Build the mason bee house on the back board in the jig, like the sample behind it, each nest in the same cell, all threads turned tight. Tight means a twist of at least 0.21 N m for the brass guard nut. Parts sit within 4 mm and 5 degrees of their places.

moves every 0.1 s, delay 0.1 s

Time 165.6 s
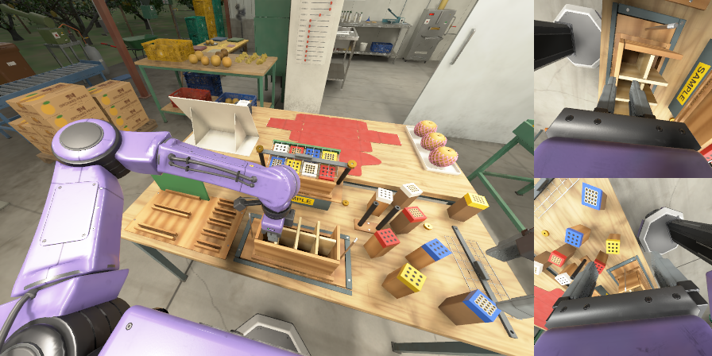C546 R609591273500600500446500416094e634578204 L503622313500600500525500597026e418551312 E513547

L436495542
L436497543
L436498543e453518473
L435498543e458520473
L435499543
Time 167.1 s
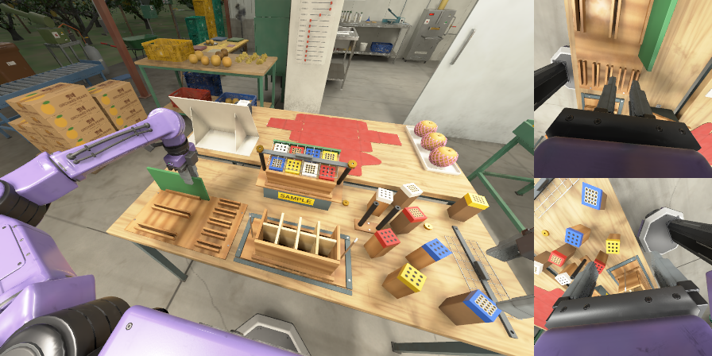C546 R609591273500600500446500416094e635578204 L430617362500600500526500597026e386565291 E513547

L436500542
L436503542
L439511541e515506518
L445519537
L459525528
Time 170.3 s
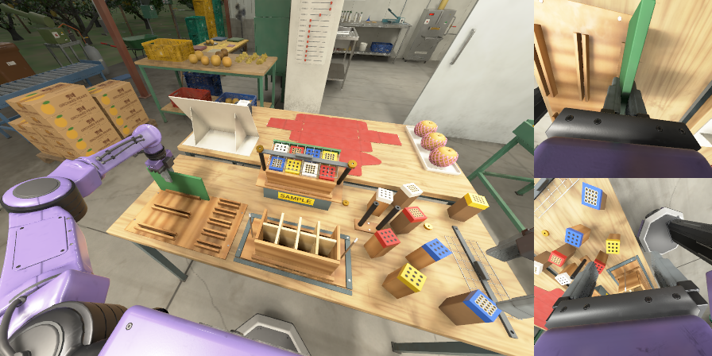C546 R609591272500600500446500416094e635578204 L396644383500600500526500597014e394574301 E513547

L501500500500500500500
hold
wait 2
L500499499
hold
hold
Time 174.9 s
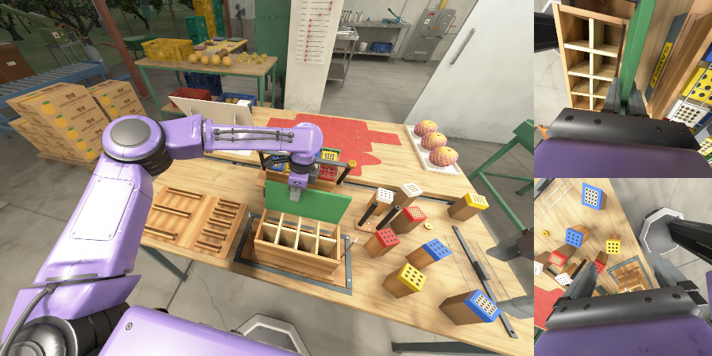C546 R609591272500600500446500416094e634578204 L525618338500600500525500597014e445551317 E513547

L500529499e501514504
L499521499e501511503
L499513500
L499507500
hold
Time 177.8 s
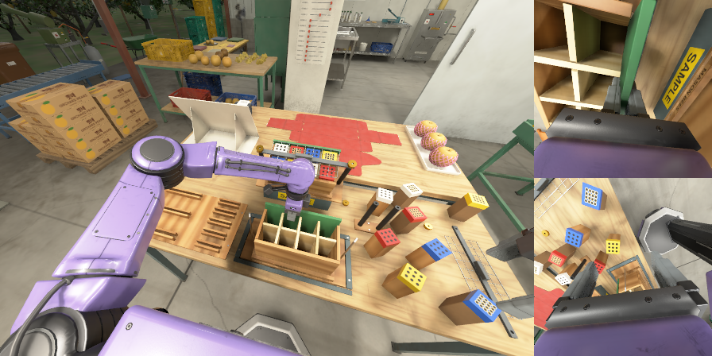C546 R609591273500600500446500416094e634578204 L524642336499600499525502597014e446563320 E513547

hold
hold
hold
L500501500500500500512
hold
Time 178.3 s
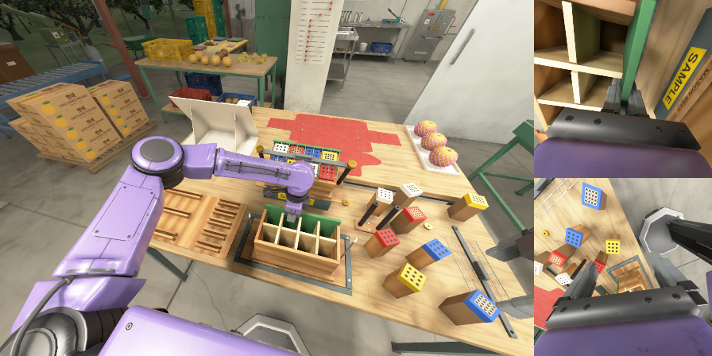C546 R609592273500600500446500416094e634578204 L524643335499600500525500597014e446563320 E513547

hold
hold
L500498500
L499490500
L499480500
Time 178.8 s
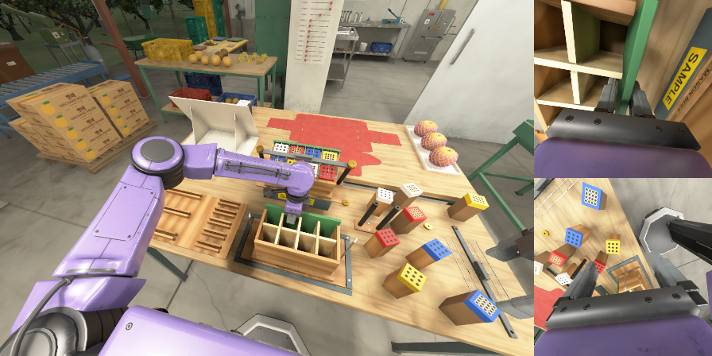C546 R609591272500600500446500416094e634578204 L524643335499600500525500597026e446563320 E513547

L499467500
L498457499e493478495
L491449498500499500500e486475494
L481445495500498500500e476471491
L464449493500496500500e460470488
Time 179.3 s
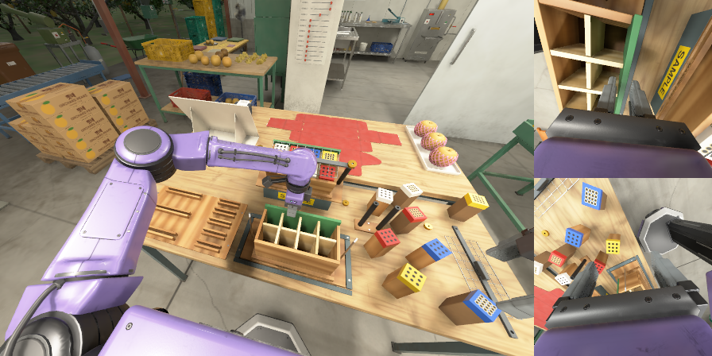C546 R609592273500600500446500416094e634578204 L522627335500600500524500597026e442554318 E513547

L448456489500495500500e447474485
L436465487500493500500e436481481
L429471485499492500500e430487476
L426476485499492500500e429493471
L425478484499492501500e430497466
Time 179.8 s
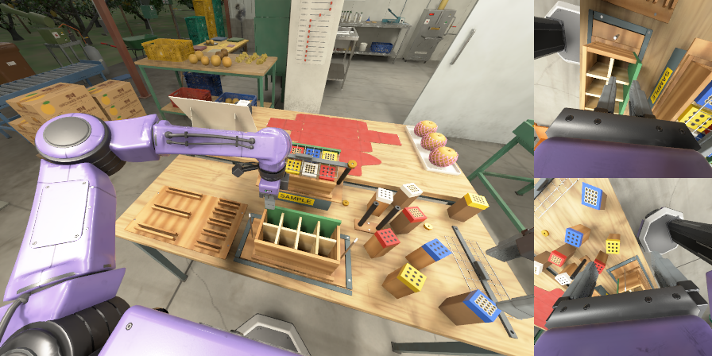C546 R609591272500600500446500416094e635578204 L500613330501600500516499599026e419546310 E513547

L425479484499492501500e431504462
L426479484499492501500
L426480484499491501500
L426480484499491501500
L425480484499491501500
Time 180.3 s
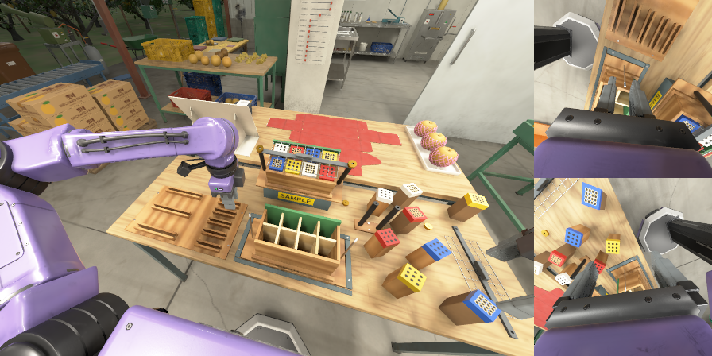C546 R609591272500600500446500416094e635578204 L471604324500600500505500600026e393550293 E513547

L426480484499492501500
L426480484500492501500
L426480485500492501500
L426480485500492501500
L429481486499492501500
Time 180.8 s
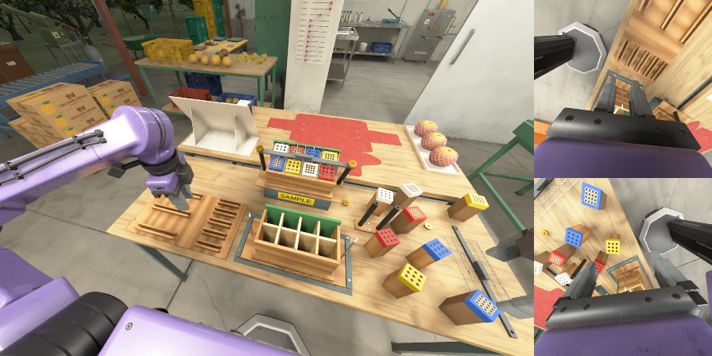C546 R609591273500600500446500416094e635578204 L445597319501600501495499600026e378562276 E513547

L441484489499494501500
L456488492500495501500
L468492495500497501500
L479495496500497501500
L487497498
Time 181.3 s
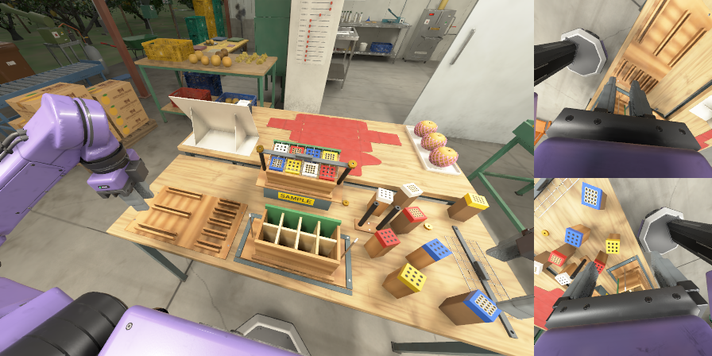C546 R609591273500600500446500416094e635578204 L425591314501600501487500599026e373578263 E513547

hold
hold
hold
hold
E496501
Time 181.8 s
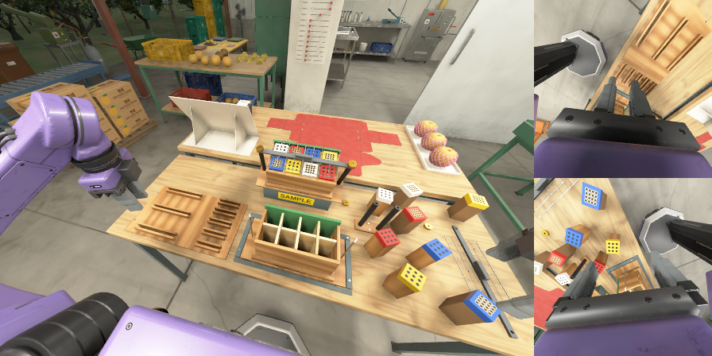C546 R609591272500600500446500416094e635578204 L423591314500600500486500599026e372578262 E513547

E477505
E446512
E411520
E383526
E371529
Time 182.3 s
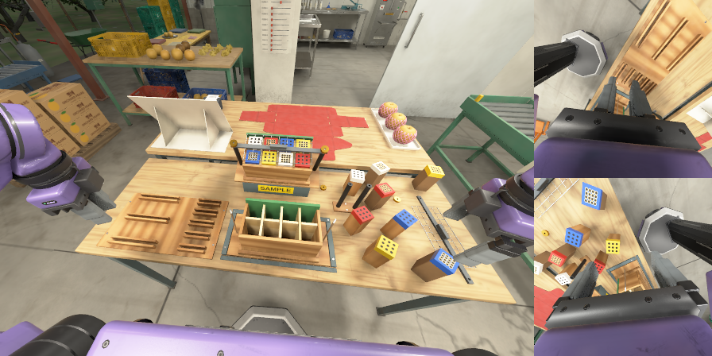C549 R598590295500600500465500406094e637577233 L407590296500600500465500594026e369577234 E500549

E378528
E403522
E439514
hold
hold
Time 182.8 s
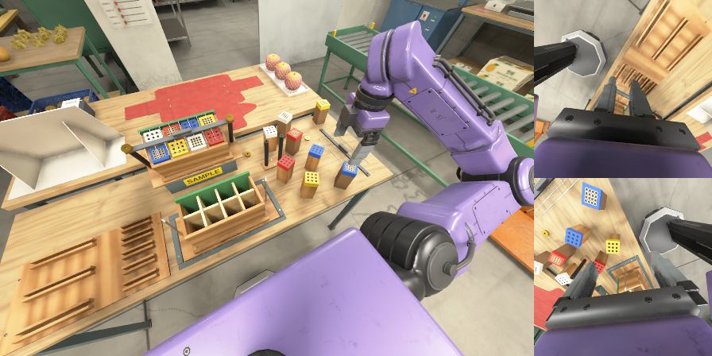C556 R553588335500600500517500401094e618575302 L387588241500600500423500564026e385575168 E471556

hold
hold
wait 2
R505506504500503500478
R512514510500506500500
R523526519500511500500e508514482
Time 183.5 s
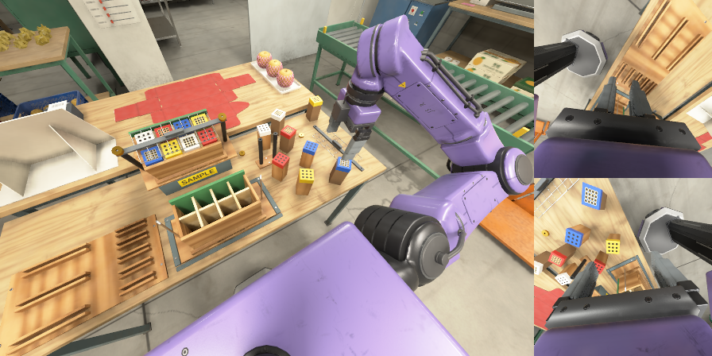C556 R551588337500600500519500402089e616575304 L387588238500600500422500562026e386575166 E469557

R532536527500516500500e510516476
R539544532500520500500e511516472
R543548535500522500500
R544551536501522500500
R543553535501521499500
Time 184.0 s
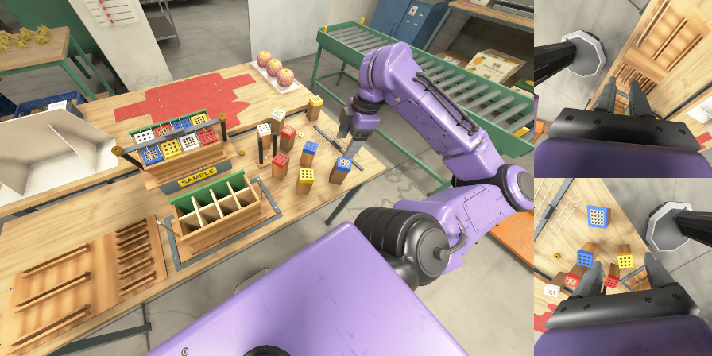C556 R562601346499600499498499400072e620581296 L387587238500600500422500562026e386574166 E469557

R538556532501518499500
R532557527501515499500
R522551519501511500500
R513541511501507500500
R506526505501504500500
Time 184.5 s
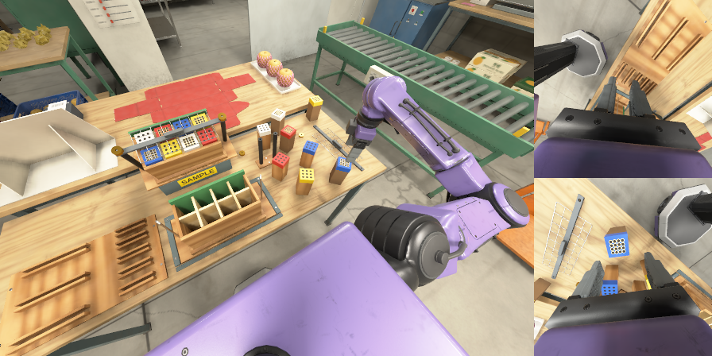C556 R576622358500600499475499403072e620590290 L387587238500600500422500562026e386574165 E469557

hold
hold
R500501500
hold
hold
hold
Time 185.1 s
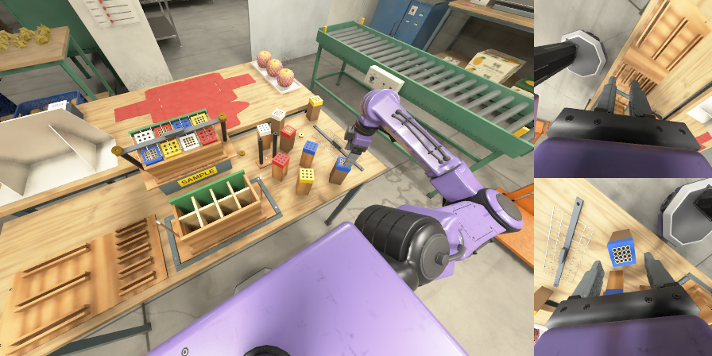C556 R578629360500600500471500404072e620592289 L387587238500600500422500562026e386574166 E469557

R500505500
R501511500e498507498
R501519500e497511496
R501524500e496512496
R501524501e497511496
R500521500e497509497
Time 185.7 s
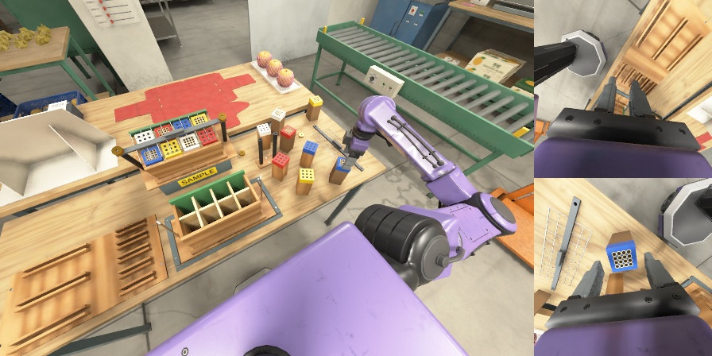C556 R578635360500600500471500404072e619595288 L387588238500600500422500562026e386575165 E469557

R500514500
hold
hold
hold
hold
R500500500500500500475
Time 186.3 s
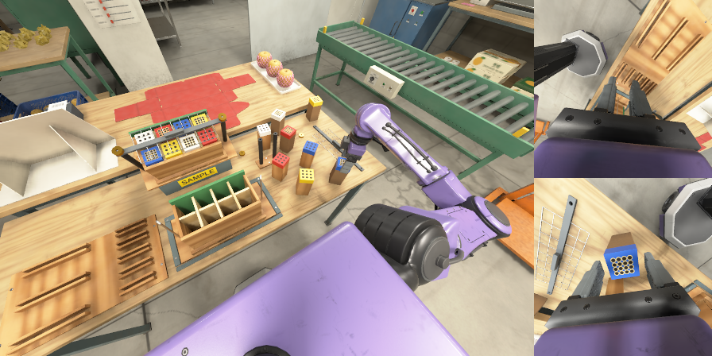C556 R578639360500600500471500404072e618598287 L387588238500600500422500562026e386575165 E469557

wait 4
R500500500500500500496
hold
hold
R500491500
R500481500
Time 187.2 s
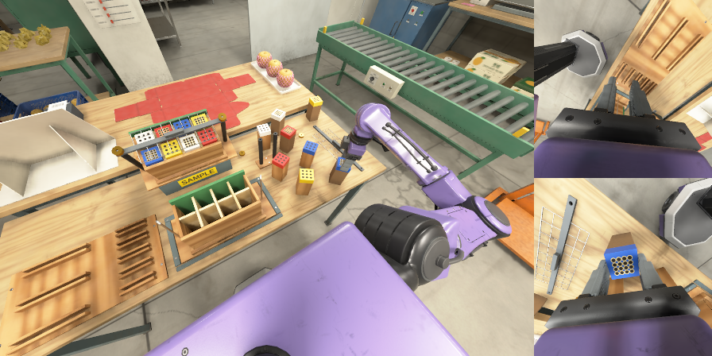C556 R578639360500600500471500404051e618598287 L387588238500600500422500562026e386575165 E469557

R499465500
R496453498
R489442495500498500500
R480437491499497500500
R470437486499495500500
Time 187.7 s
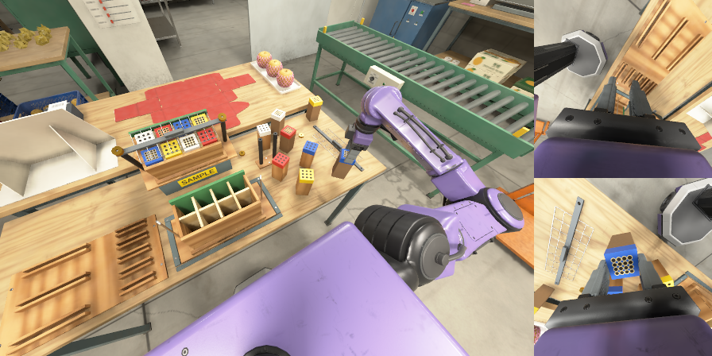C556 R577624359500600501472501404051e620592289 L387588238500600500422500562026e386575165 E469557

R461441481499493500500
R453448477500492500500
R447455474500491500500
R442462472500490500500
R439468471499489500500
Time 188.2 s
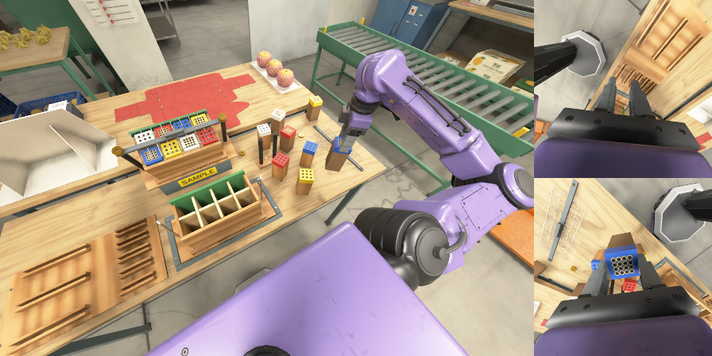C556 R561603351500600501481501402051e619580297 L387588238500600500422500562026e386575166 E469557

R436474470499489500500
R435478469499489500500
R434482468499489500500
R433484467500489500500
R433486467500489501500
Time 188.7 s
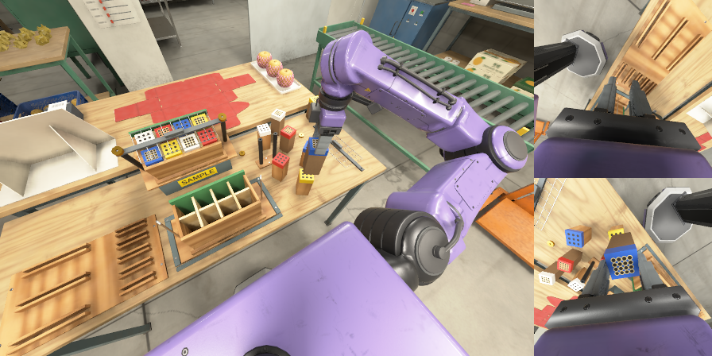C556 R536593340501600500495500400051e612569312 L387588238500600500422500562026e386574165 E469557

R432487467500489501500
R432488468499488501500
R432488468499488501500
R432488468500488501500
R432488468500489501500
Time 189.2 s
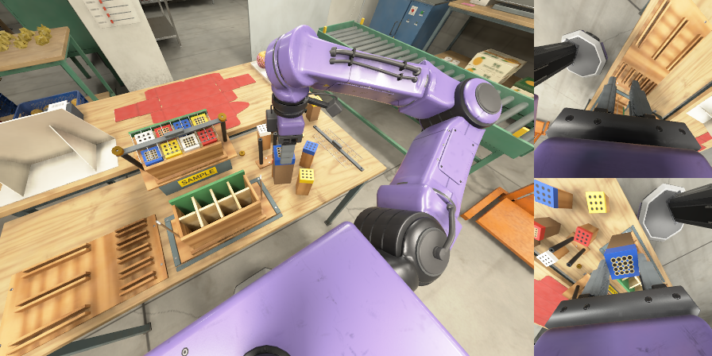C556 R511588327501600500511500401051e594554326 L387588238500600500422500562026e386574165 E469557

R432488468500489501500e433470520
R432489468500489501500e430474515
R432489468500488501500e428478510
R432489468500488501500e427481505
R432489468500489501500e427483499
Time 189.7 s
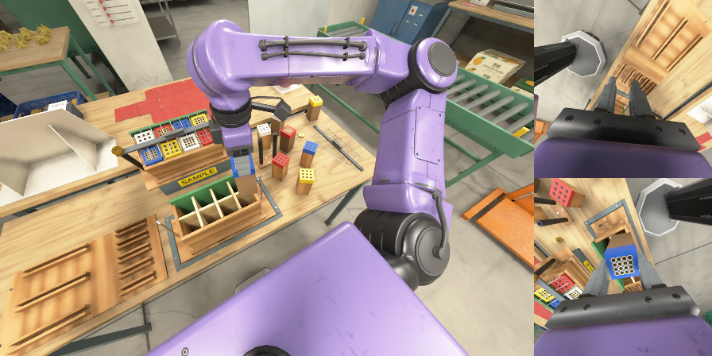C556 R485584315501600500526500403051e568542333 L387588238500600500422500562026e386574165 E469557

R432489468500489501500e427486494
R432493468500489501500e428490490
R432498468500489501500e429495486
R434511469500490501500e432504485
R439523472500491501500e438512486
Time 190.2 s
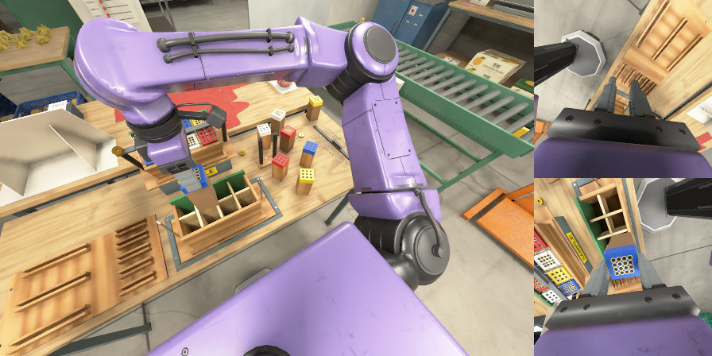C556 R457581301501600500541499409051e535536330 L387588238500600500422500562026e386574166 E469557

R453534478500493501500e453520492
R469540486500495501500e468523498
R484537493
R494529498500498501500
R498518500
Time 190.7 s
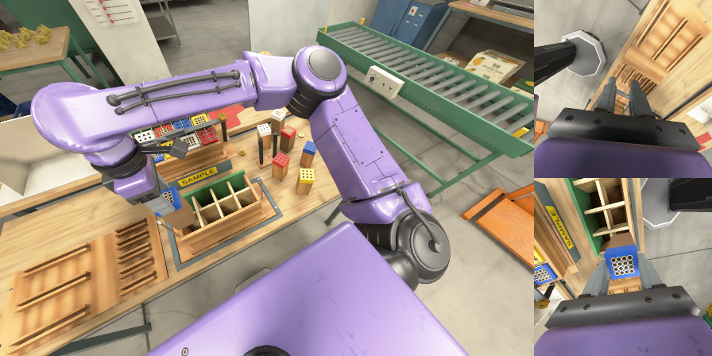C556 R444593295501600500547499412051e522542327 L387588238500600500422500562026e387574166 E469557

hold
hold
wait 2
R501500500
hold
hold
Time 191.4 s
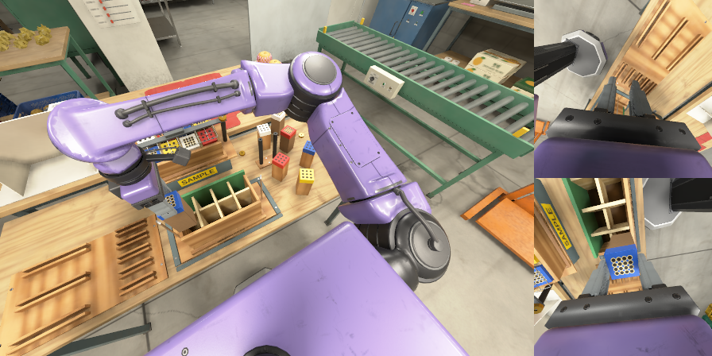C556 R444597295500600500548500412051e521545328 L387588238500600500422500562026e387574165 E469557

hold
R500503500
R500507501
R500511501
R500512501
R500511501
R500509500
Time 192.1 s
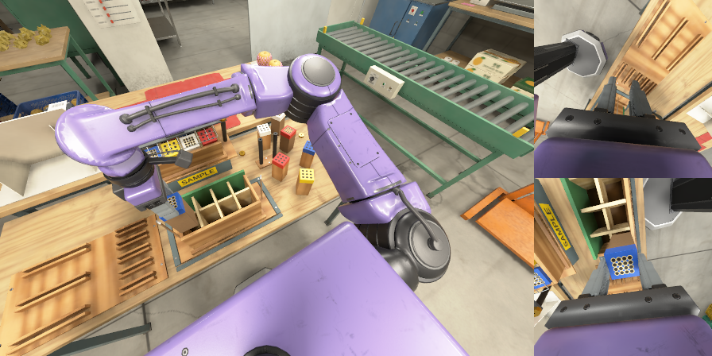C556 R444600295500600500548500412051e521546329 L387588238500600500422500562026e387574165 E469557

R500508500
R500507500e500508503
R500508500
R500508500
R500513501
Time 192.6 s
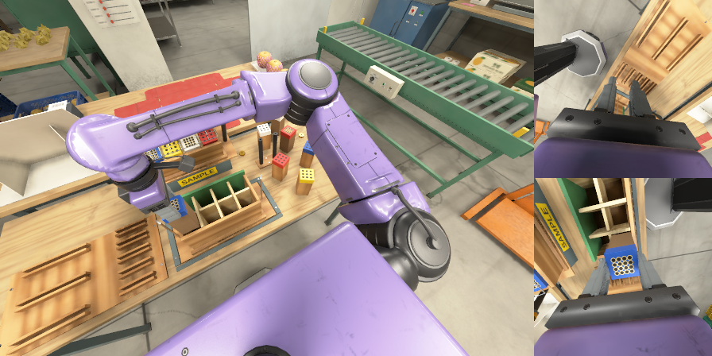C556 R444603295500600499548500412051e520548329 L387588238500600500422500562026e387574166 E469557

R501519500
R501529500
R501536500e498520505
R501541500e498525506
R501544500e497527505
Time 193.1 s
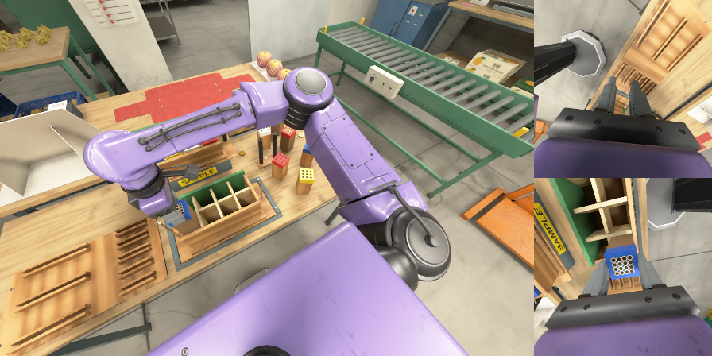C556 R444612295500600500548499412051e520555331 L387588238500600500422500562026e387574166 E469557

R501544500e497526504
R501543500e497525503
R501535500e497522502
R500527500
R500516500
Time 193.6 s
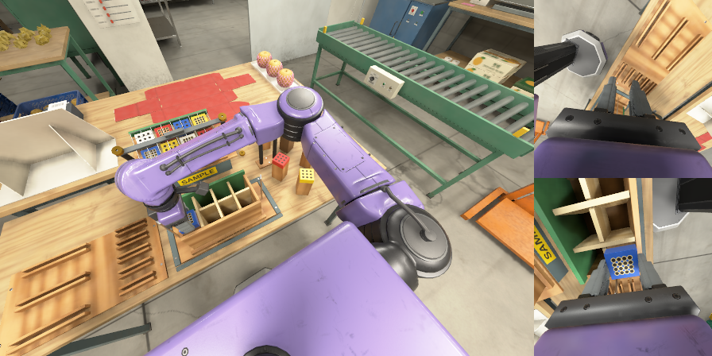C556 R444627295500600499548499412051e519562332 L387588238500600500422500562026e387574166 E469557

hold
hold
hold
L500500500
hold
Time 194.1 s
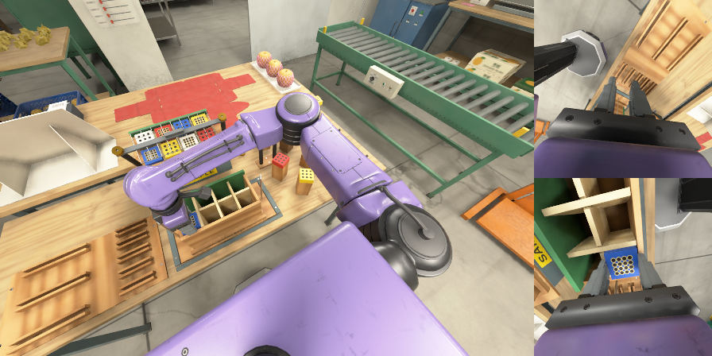C556 R444631295500600500548500412051e518565332 L387588238500600500422500562026e386574166 E469557

R500501500500500500510
R500501500500500500506
hold
hold
R501494500
R501486500
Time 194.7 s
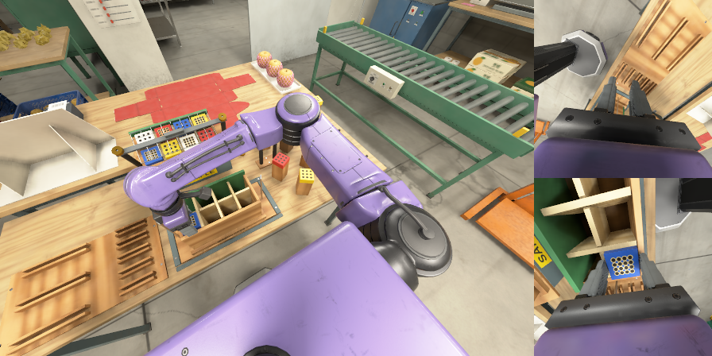C556 R444631295500600500548500412057e519565332 L387588238500600500422500562026e387574165 E469557

R506474503
R514462508500502500500e518476505
R529459515500505500500e533475510
R545466523500508500500e549479515
R557477529500510500515e562485517
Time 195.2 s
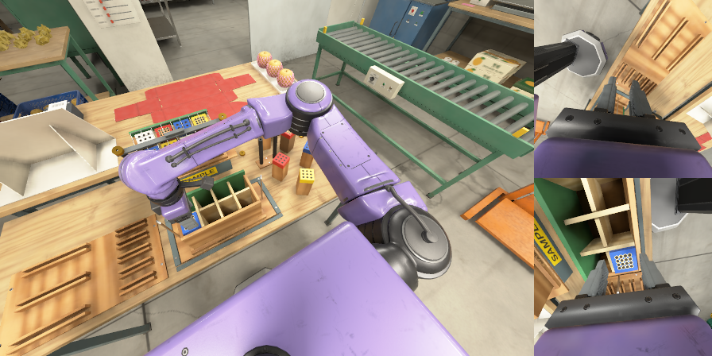C556 R449620298500600500546500411057e523559334 L387588238500600500422500562026e387574166 E469557

R565488533500511500500e570491515
R567495535500512499500e575497512
R568498535500512499500e576501506
R568499534500512499500e577504500
R569500534500512499500e579507494
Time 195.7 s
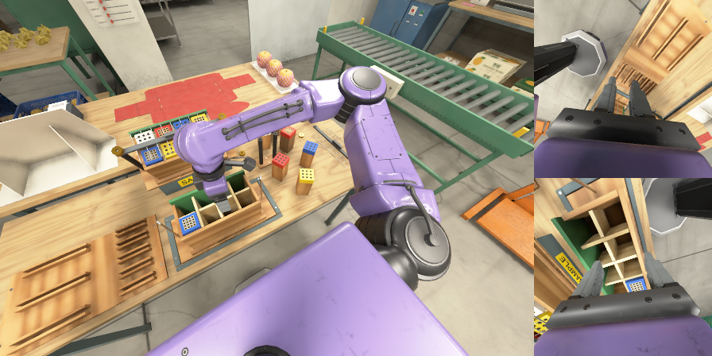C556 R473616311499600500532500405072e549555339 L387588238500600500422500562026e387575165 E469557

R569500534500512499500e578509487
R569500535500512499500e578513481
R568500535500512499500e576516475
R568500535500512499500
R568500535500512499500
